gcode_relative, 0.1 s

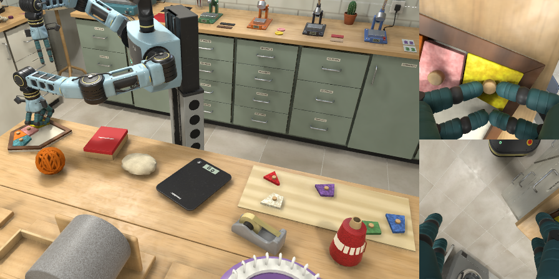R 469 -220 217, 0 0 -100, 0 100 0, 112, tips 19 -66 131, 19 66 131, -19 66 131, -19 -66 131. L 554 28 13, -4 3 -100, -64 -77 0, 12, tips 18 14 109, 19 -14 109, -19 -8 109, -19 7 108. Base. Camera 498 1482 851, -36 -73 -58, -89 45 0

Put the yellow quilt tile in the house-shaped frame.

T2 G91 G1 X-0.4 Y1.1 Z7.1 A0.0 B0.0 C0.2 S25.9
T2 M100 (thumb) 0.0 1.0 0.0
T2 M100 (index) 0.0 -2.3 0.2
T2 M100 (middle) 0.0 -4.3 0.1
T2 M100 (ring) 0.0 3.7 0.2
